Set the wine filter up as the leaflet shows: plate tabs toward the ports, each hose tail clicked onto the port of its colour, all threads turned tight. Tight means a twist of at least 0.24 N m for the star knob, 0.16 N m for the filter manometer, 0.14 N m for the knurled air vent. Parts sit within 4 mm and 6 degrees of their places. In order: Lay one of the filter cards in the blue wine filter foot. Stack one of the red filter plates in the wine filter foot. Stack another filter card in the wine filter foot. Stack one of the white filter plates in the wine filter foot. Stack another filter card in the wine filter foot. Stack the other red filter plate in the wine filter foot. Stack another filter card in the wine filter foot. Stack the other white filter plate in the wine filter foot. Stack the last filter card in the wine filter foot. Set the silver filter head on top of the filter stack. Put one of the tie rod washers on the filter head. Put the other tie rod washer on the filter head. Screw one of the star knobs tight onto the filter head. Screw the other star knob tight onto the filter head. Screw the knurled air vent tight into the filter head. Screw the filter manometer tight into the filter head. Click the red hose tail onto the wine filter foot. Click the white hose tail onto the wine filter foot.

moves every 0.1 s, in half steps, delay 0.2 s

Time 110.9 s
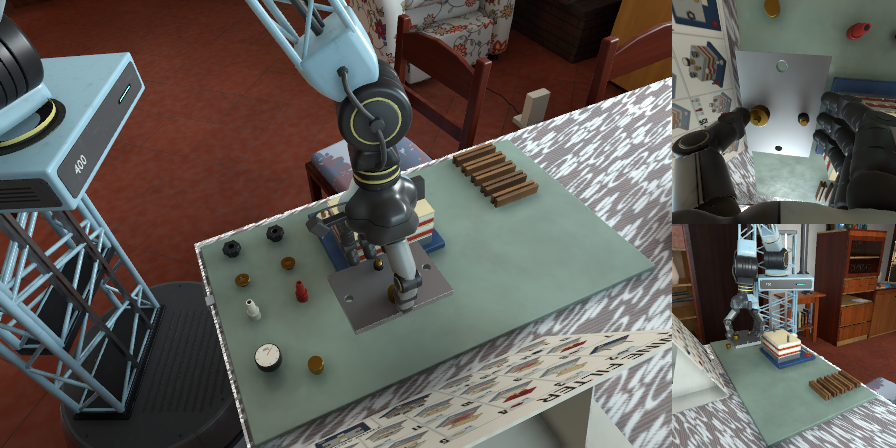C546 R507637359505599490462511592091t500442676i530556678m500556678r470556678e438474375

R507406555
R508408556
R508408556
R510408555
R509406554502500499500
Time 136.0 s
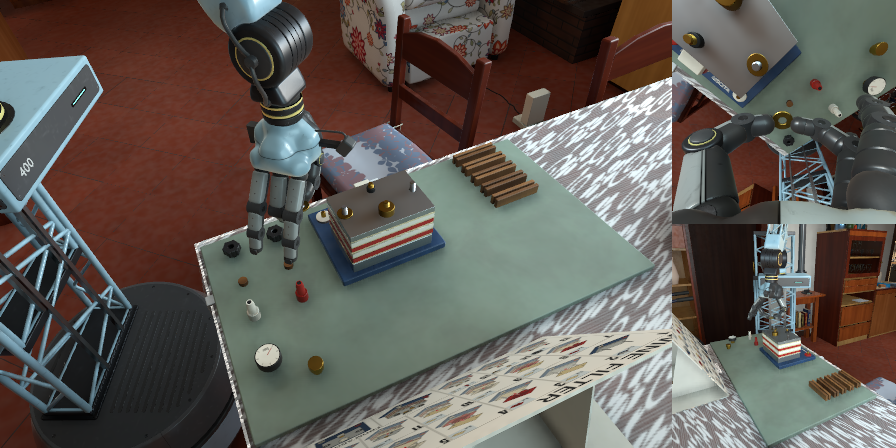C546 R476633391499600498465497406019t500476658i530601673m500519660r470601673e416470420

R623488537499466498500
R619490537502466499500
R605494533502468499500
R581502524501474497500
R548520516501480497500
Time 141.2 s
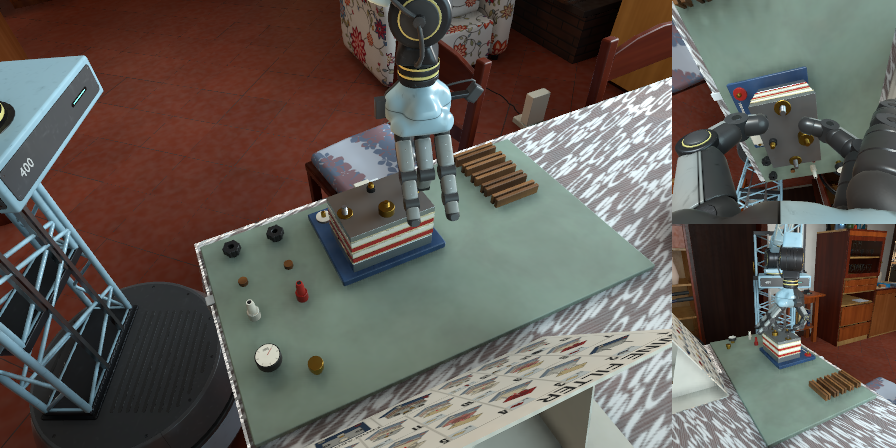C546 R522631404500600497512497401036t500469658i530622660m500528660r470623659e436489423

Rt500448512m500553511
Rt500463504m500536501
Rt500479498m500517497
Rt500490497
hold
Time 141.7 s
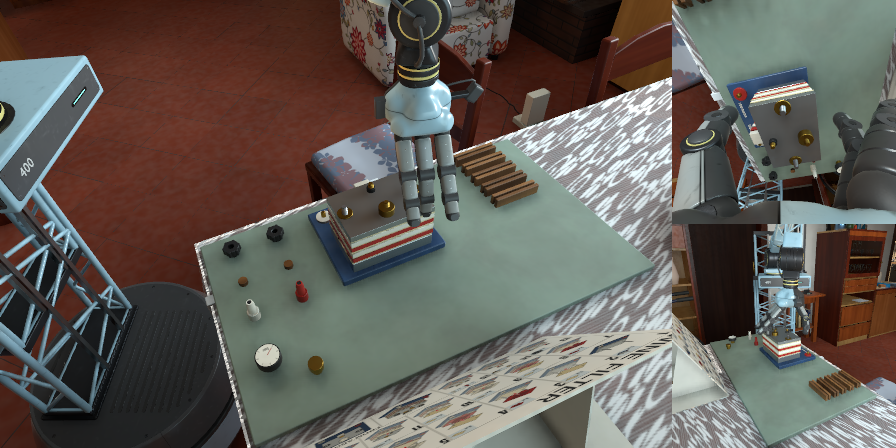C546 R522631404500600497512497401145t500418679i530622660m500585680r470623659e436489423

R499496498500496500500t500498499i500503497m500498500
R496478500501476502500t500503499m500494500
R489460501502452504500t500507499m500491500
R470454499504426503500t500510500m500490500
R448464499504410503500t500511500m500490500
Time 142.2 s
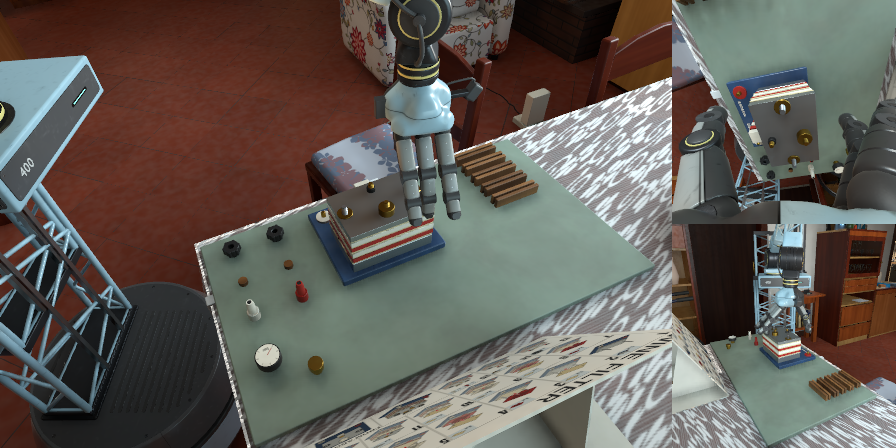C546 R522630404499600497518497402152t500410676i530621660m500587678r470623659e435488422

R425482502504404503500t500509500m500490500
R409498505504402503500t500507500m500489500
R400510505505402502500t500506500m500489500
R398512501505402502500t500506500m500489500
R398512501505402502500t500507499m500489500
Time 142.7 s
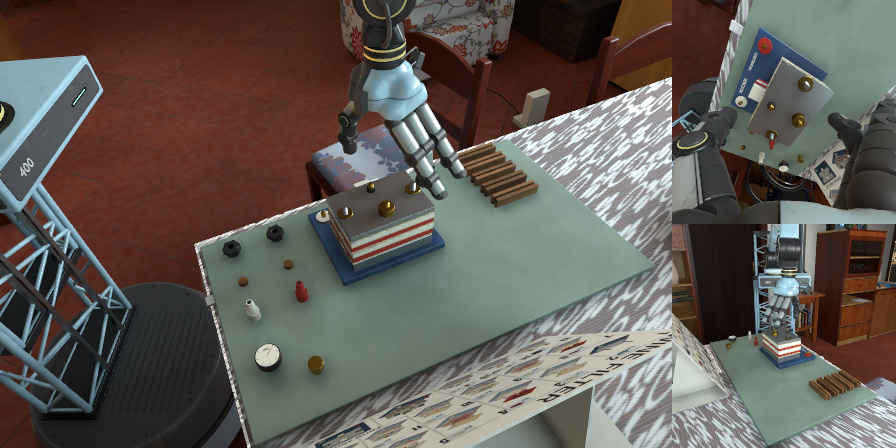C546 R507623405499600498581499442124t500424676i530621660m500571678r470623658e424476411

R397512504505402502500t500508499m500488500
R397512504505402502500t500508499m500488500
R397512504505402502500t500508500m500488500
R399514503504402500500t500509500m500489500
R403518503504402500500t500509500m500489500
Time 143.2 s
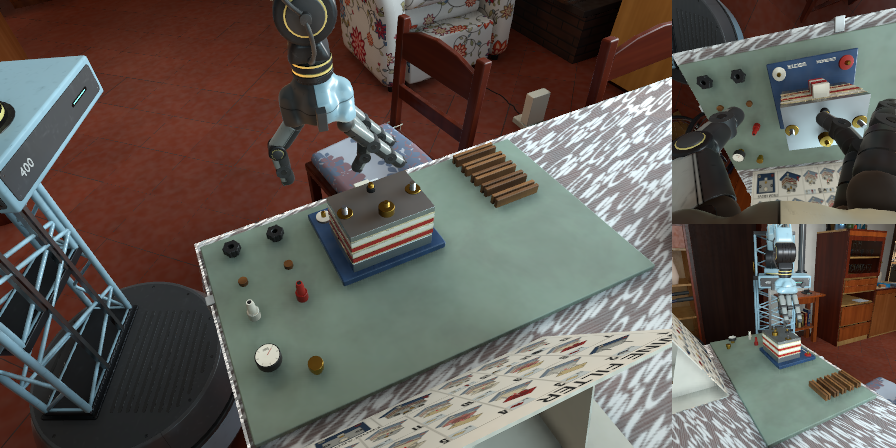C546 R481627406500600501597500525097t500434676i530621660m500554678r470623658e412466399

R414528502504402500500t500510500m500488500
R429542502504402500500t500510500m500488500
R449560501505404497500t500510500m500495500
R467572501505406497500t500510500m500495500
R482576500505414497500t500511500m500497500
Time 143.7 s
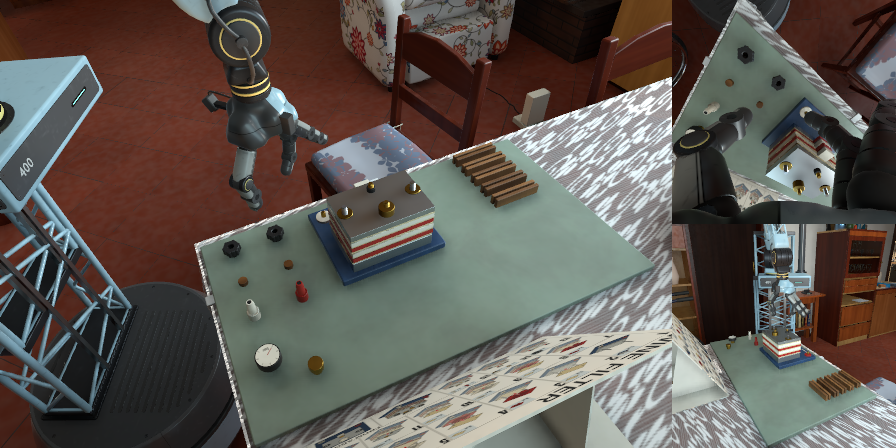C546 R459633407499600503542498591068t500446676i530621660m500537678r470623658e406464388

R494572501503426496500t500512500
R497556499503446496500t500512500
R498538501501462497500t500506499i500502498m500489497r500500499
R499520498502482499500t500501500i500504497m500499500r500502498
Rt500502500m500501500r500502498
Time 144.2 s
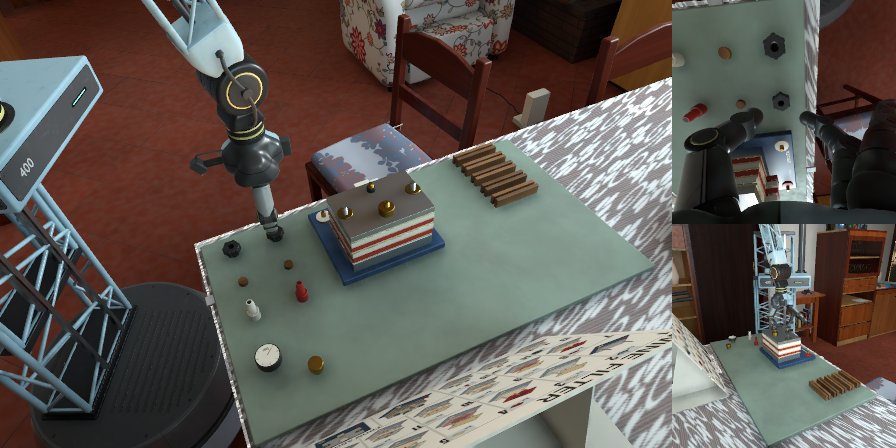C546 R454650407498600505473494596048t500461676i530621660m500532678r470623658e418475380

R502500499500500500500t500503500m500505501r500503497
Rr500504496
hold
R500510500499500498500
R503530501499496498500
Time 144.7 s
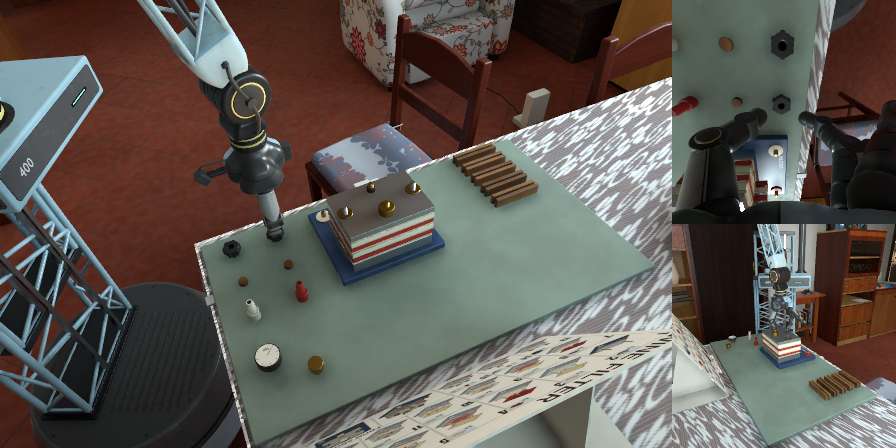C546 R454653407498600506465494593042t500465676i530624657m500531678r470621660e421477378

R503546501500494500500
R503548501500496500500
R500538500
R498528501
R500518500
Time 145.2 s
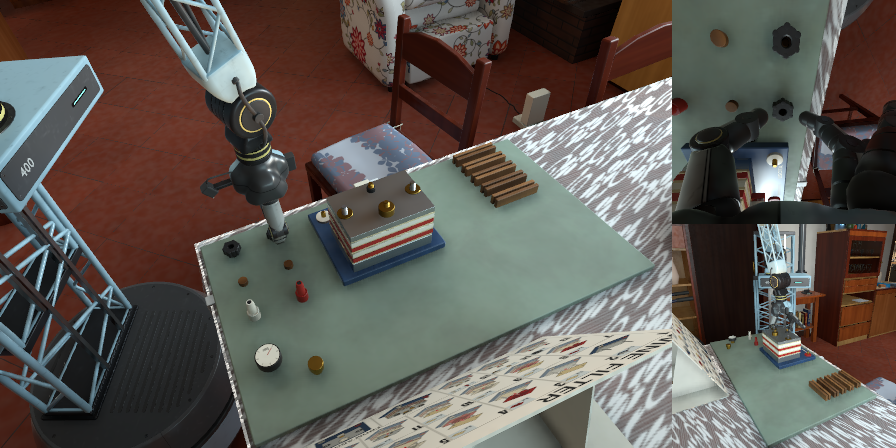C546 R455660407498600506462494592042t500466676i530625657m500531678r470621660e427482381

hold
R500500500
hold
hold
Rt500501500m500499500r500504496
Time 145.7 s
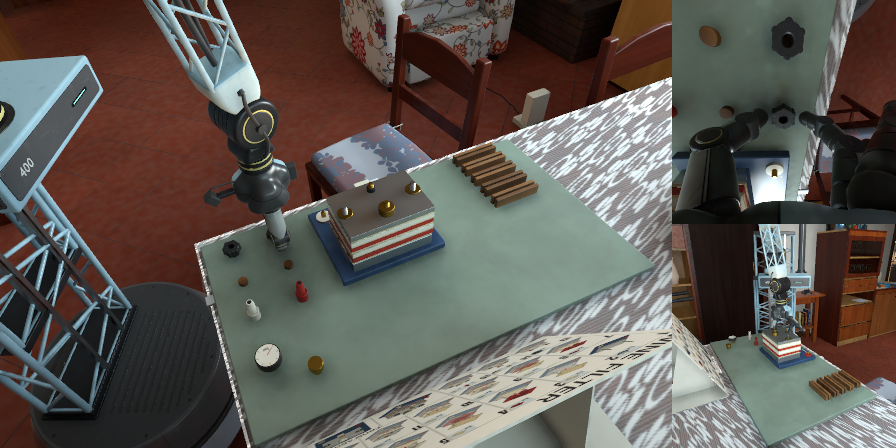C546 R455664407499600506463494593042t500466676i530625657m500531678r470621660e430485384

R500500500500498500500t500505500m500495500
Rt500508500m500492500
Rt500504500m500499500r500504496
Rt500508498i500497502m500489497r500503498
R500496500500498500500t500517494i500493505m500474490r500499500
R500480500500500500500t500527489i500493506m500460481r500496503
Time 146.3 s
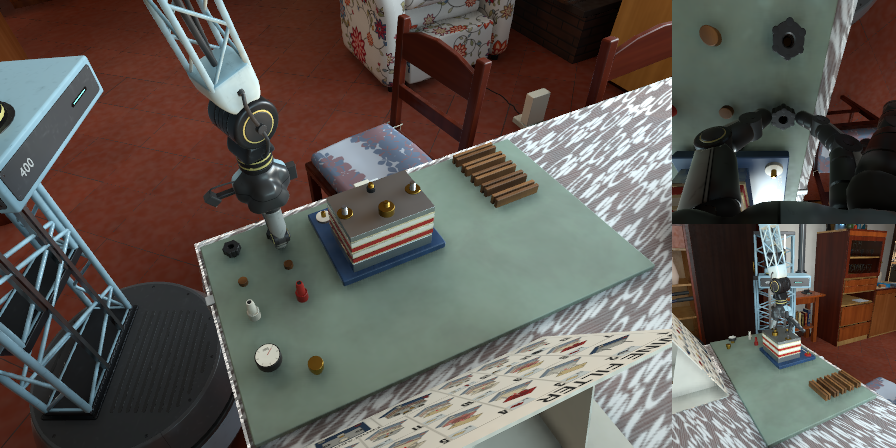C546 R455665407499600506462494592031t500471676i530625657m500526678r470620661e431485384

R500458500t500528488i500492506m500460479r500492506
R500426500500492500500t500529488i500492506r500492506
R500400500500482500500t500526489i500492506m500463482r500492506
R510388497500470500500t500527489i500492505m500462481r500492505e411438455
R520390495500462500500t500528488i500492505m500460479r500492505e416448461
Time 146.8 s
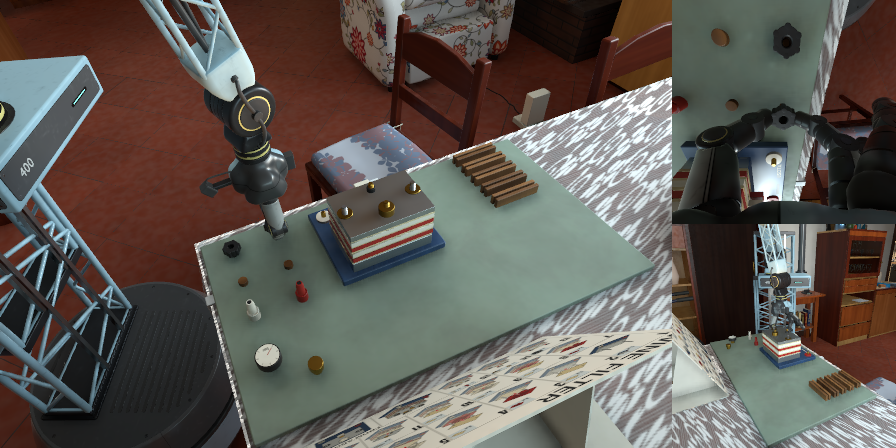C546 R455657408499600505460495591024t500475675i530614665m500522676r470614665e424480380

R548406489501456502500i500492505r500492505
R583426479501454502500i500492505r500492505
R613446471501452502500i500492504r500493504
R627458468501454502500
R622468471500458500500i500495502
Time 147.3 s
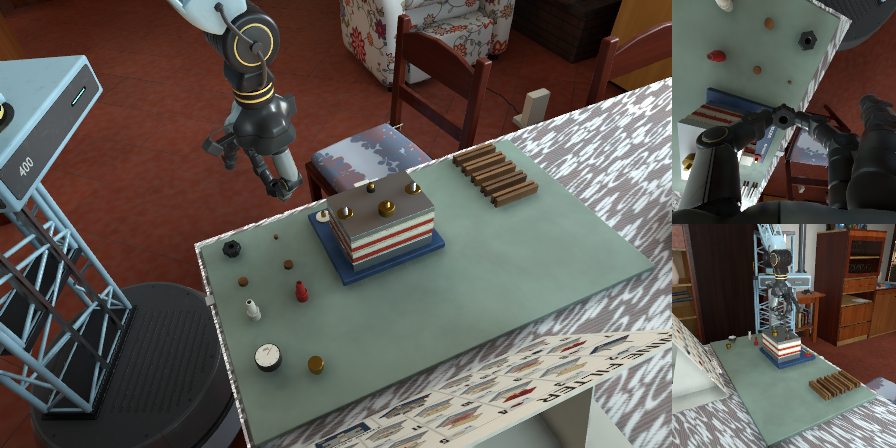C546 R463632405498600503432496574024t500475675i530603672m500522676r470603673e407470369

R609478473500462500500
R580496481500466500500
R546518489500474500500
R518524496499484498500
hold
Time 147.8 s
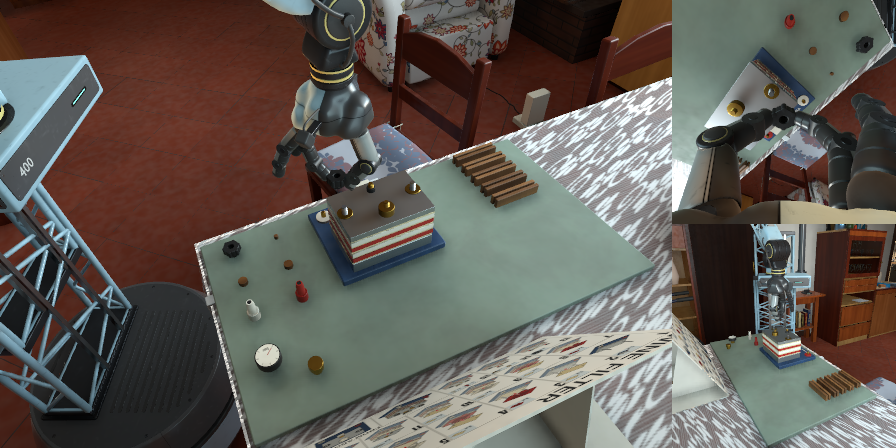C546 R491624398495600502411494545024t500475675i530596676m500522676r470598675e415481358

R500504500
Rt500522491i500497501m500467485r500498501
Rt500517494i500493503m500475490r500495502
R499500498t500512496i500494502m500482494r500496502
R492506484i500498501r500498501
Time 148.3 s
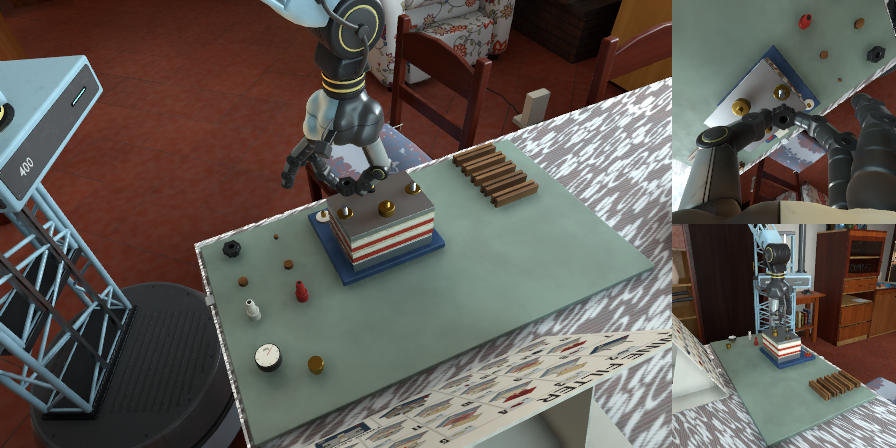C546 R493628397495600502408495538024t500475675i530595676m500522676r470598675e418484357

R488512472502502499500i500502499r500499500
R491518473
R494520483
R497524495i500502499
R499522498500504500500
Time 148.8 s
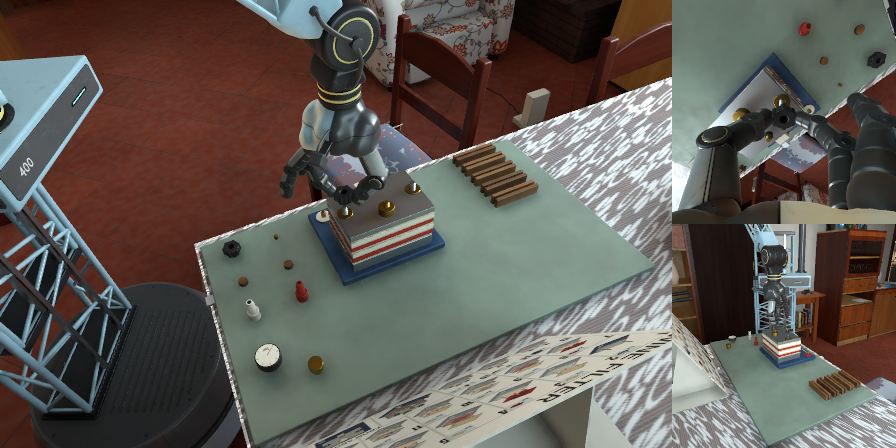C546 R492630393496600502408495539025t500474675i530592677m500523677r470594677e417485355

R500514500500522500500
R500504500500544500500
R499502498499566498500t500514496i500501500m500479492
R500502500500584500500t500517494m500474489
R497502499500598500500t500520493m500470487
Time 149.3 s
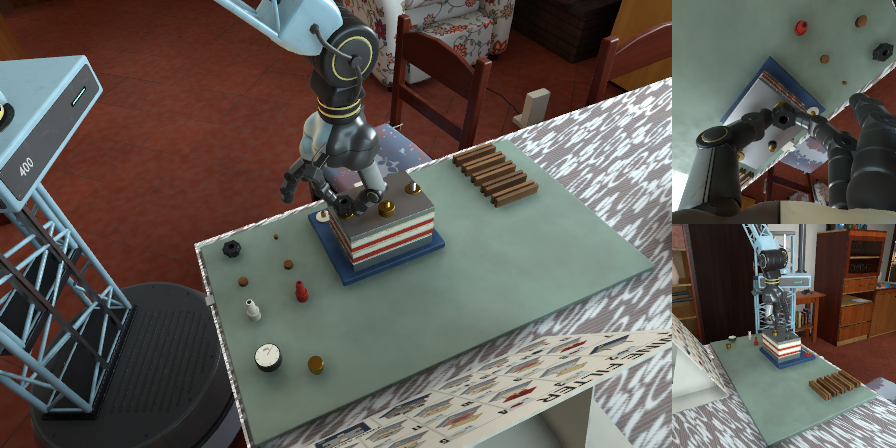C546 R491633392496600503415495552025t500474675i530594676m500523677r470594677e418486356

R499502498500606500500t500524490m500465483
R497502499500610500500t500527488m500461480
R497502499500610500500t500528488m500460479
R498502501500610500500t500527488
R498500501500610500500m500459479
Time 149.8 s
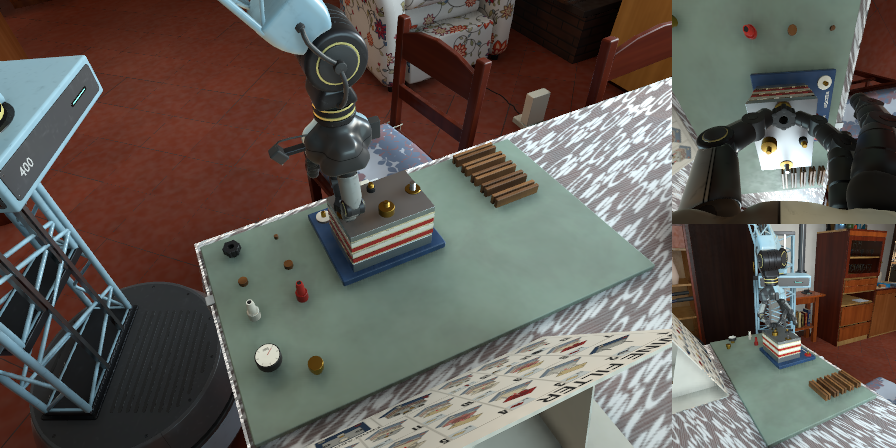C546 R492634392501600505482495598024t500475675i530595676m500522677r470594677e418479367

R498500501500610500500
R498502501500610500500
R498500501500610500500
R498500501500610500500
R498500501498610501500
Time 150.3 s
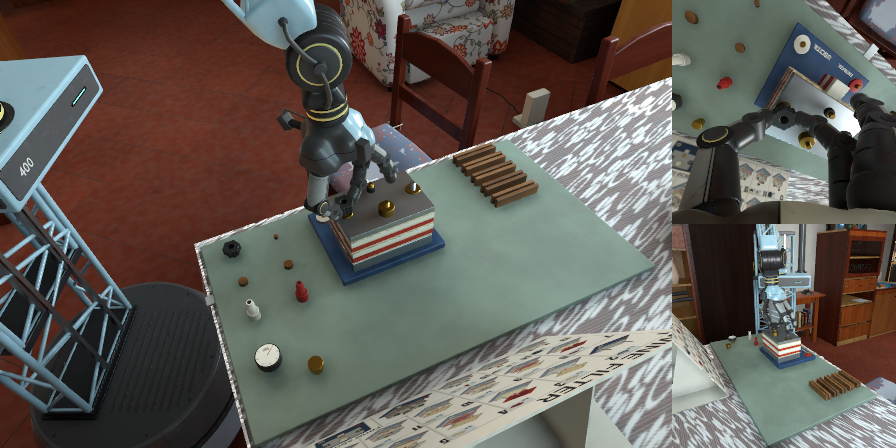C546 R491634392505600503570494571024t500475675i530595676m500522677r470594677e418474383

R499500503498610501500
R499500503500608500500
R499500503499608498500
R499500503499610498500
R499500503498610501500
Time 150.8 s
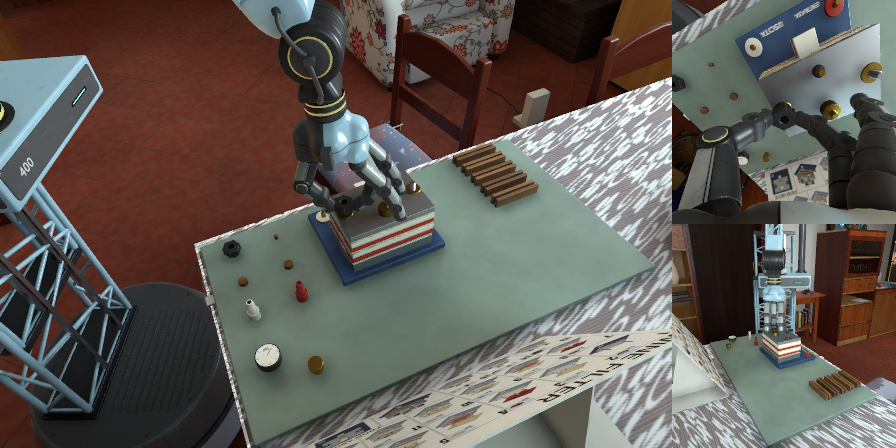C546 R491634392506600498598494482024t500475675i530595676m500522677r470594677e420472401

R501500502500608500500
R501500502500608500500
R501500502500608500500
R501500502500610500500
R501500502500610500500
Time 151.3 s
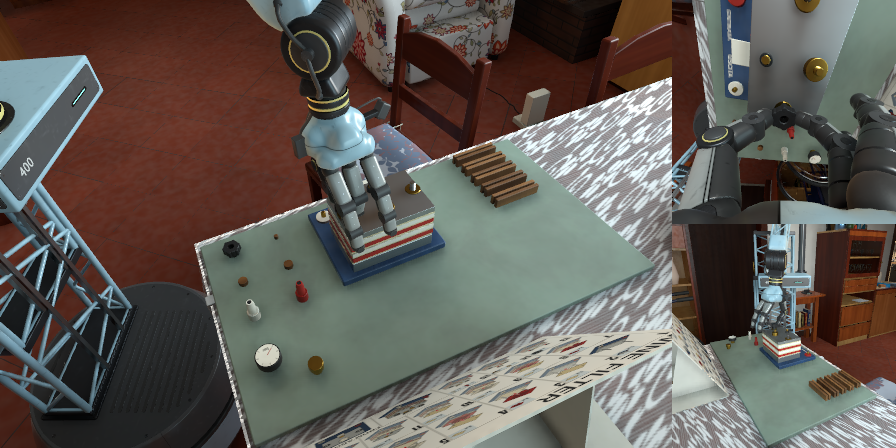C546 R491634392503600495542494409024t500475675i530595676m500522677r470594677e422474419

R501500502500610500500
R501500502500610500500
R501500502498612501500
R500500500500612500500
R502500499500608500500
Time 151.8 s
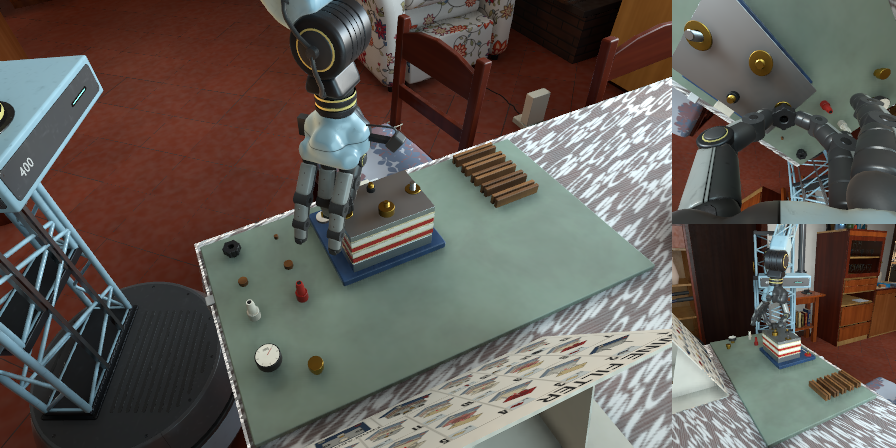C546 R491634393497600496448495415024t500475675i530595676m500522677r470594677e425480434

R500500500500608500500
R500500500500606500500
R500500500500602500500
R499500498500596500500
R499500498500582500500
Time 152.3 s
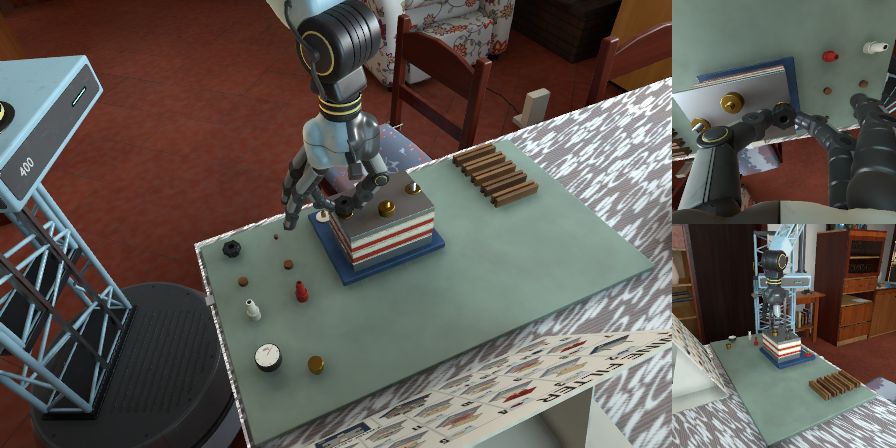C546 R491634393495600501400495494024t500475675i530595676m500522677r470594677e428487445

R499500498500566500500
R498500501500542500500
R498500501
hold
hold
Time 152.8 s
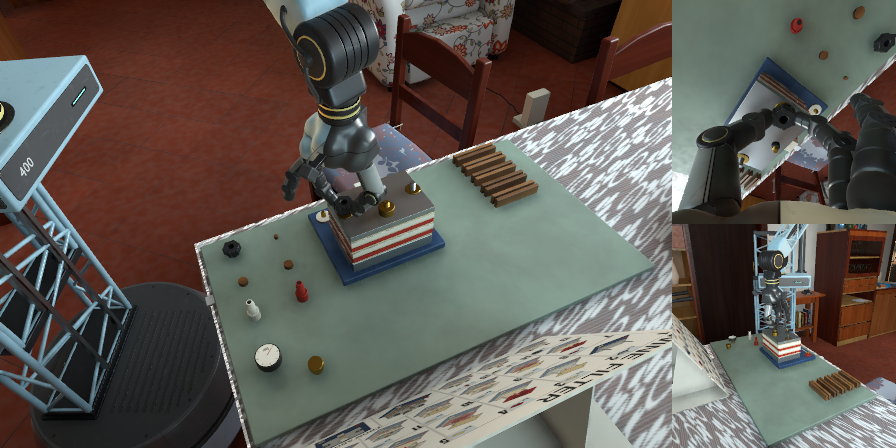C546 R491634393496600504418495557024t500475675i530595676m500522677r470594677e430492451

R498500501500500500500t500519493m500471487
Rt500506498m500491497
R498500501500498500500t500499500m500500501
R500500500500494500500m500501500
R499498498500480500500
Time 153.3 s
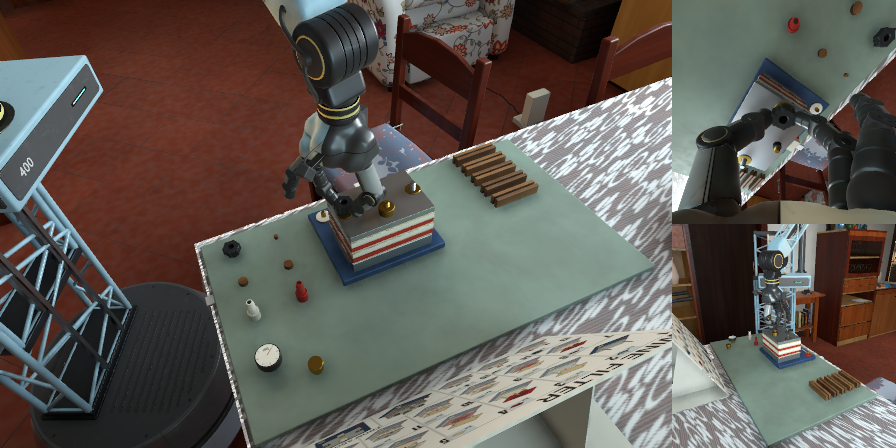C546 R491634393496600504419495558026t500474675i530595676m500522677r470594677e429492452

R497498499498460501500t500500499m500501500
R497496499498436501500t500497500m500502500
R499498503498418501500t500494500i500511494m500507500r500512494
R501498502500402500500t500494500i500517491r500517491
R500500500500394500500t500494500i500517491r500520488
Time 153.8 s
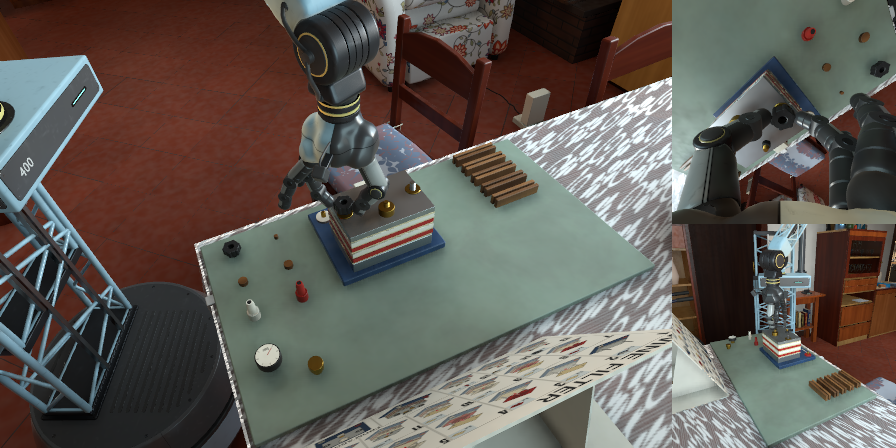C546 R491634392495600502404495528032t500470675i530595676m500525677r470594677e429490449

R499498498500392500500t500497501i500516489r500516489
R499500498500392500500t500500501i500514489m500501501r500514489
R500498500500392500500i500511491r500510492
R500498500500392500500t500502500
R500498500500390500500i500503497r500503497
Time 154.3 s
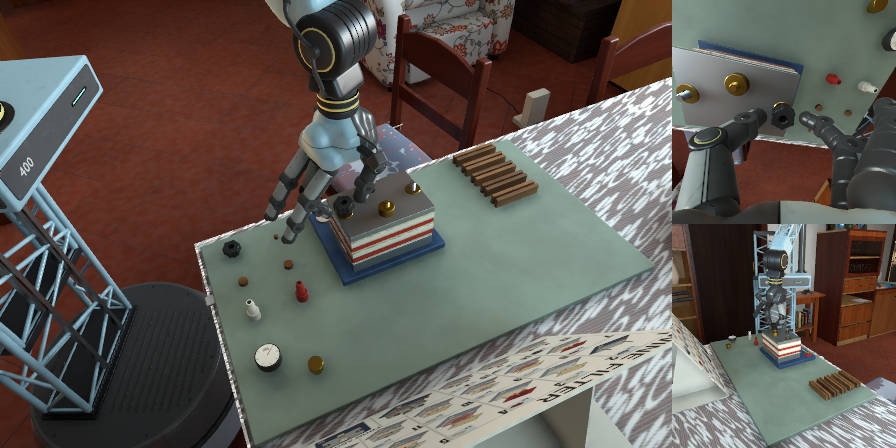C546 R491634392496600497420495440044t500465676i530619661m500531678r470620661e426483440

R500500500500390500500r500502499
R500500500500392500500i500501499
R500500500500392500500
R500500500500392500500
R499498498500392500500
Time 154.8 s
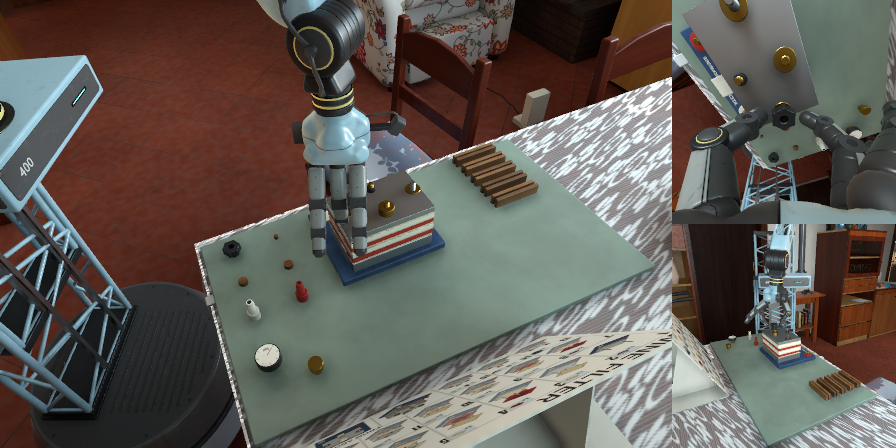C546 R491634392501600494505494400043t500466676i530624657m500532678r470625657e423477427

R499498498500392500500
R499500498500390500500
R500500500501390502500
R500500500501392502500
R500498500503392501500
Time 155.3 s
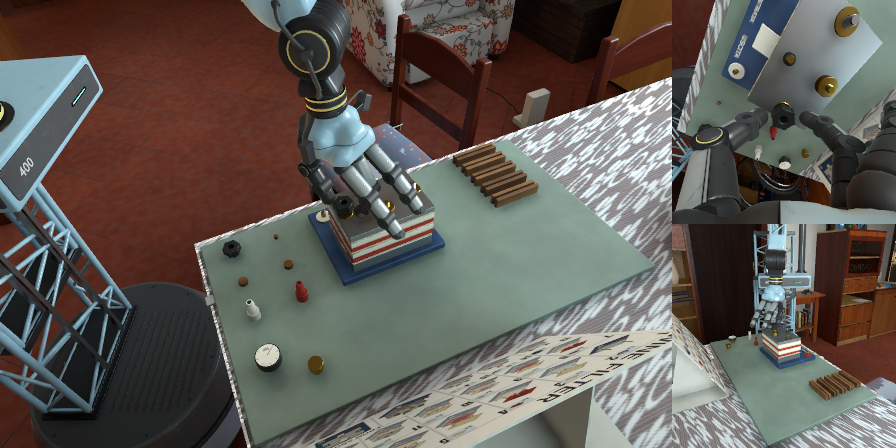C546 R491633392506600496585493448043t500466676i530625657m500532678r470625657e421472411

R499500498502392499500
R499500498502392499500
R500500500500392500500
R500500500501392502500
R499500498501394502500
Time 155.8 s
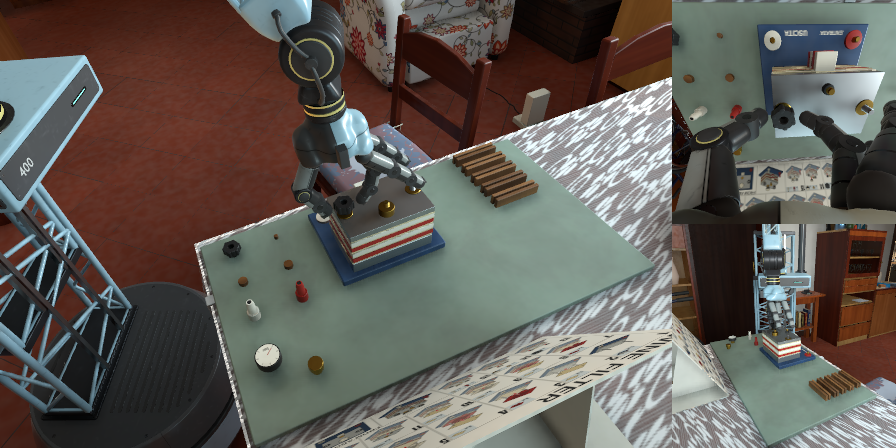C546 R491633393507600501591493540043t500466676i530625657m500532678r470625657e419472393

R501502497501400502500
R500500500500408500500
R500500500500424500500
R500500500500444500500
R500500500502468499500
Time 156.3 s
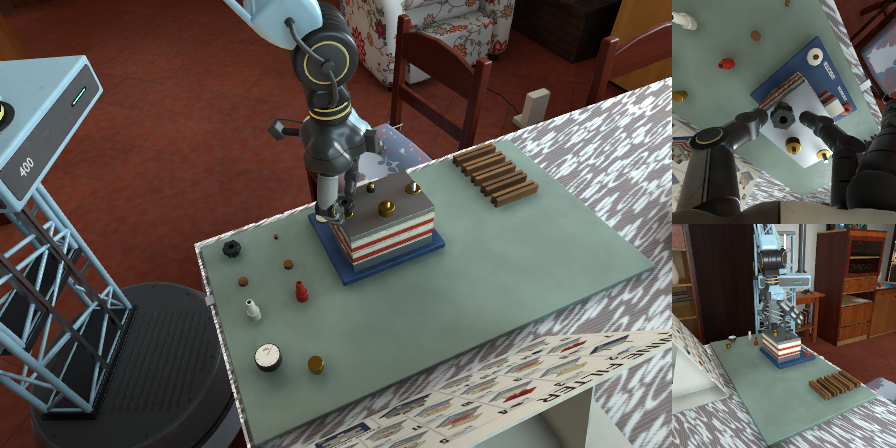C546 R491633393503600504526495596043t500466676i530625657m500532678r470625657e418475376

hold
hold
R500500500
hold
Rt500504500m500496500
Rt500507500m500494500
